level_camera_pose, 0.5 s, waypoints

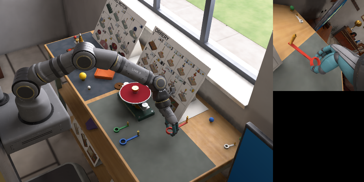R 144 992 867, 0 100 1, 47 0 -88, 29, tips 13 18 104, 20 58 105, 5 60 105. Base. Camera 1043, 0 66 75, 100 0 0
R536748467500600501547500412029t500500500i500500500m500500500 B500500500

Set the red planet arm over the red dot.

R524715484500600500567500426014t501514497i499493498m500495498
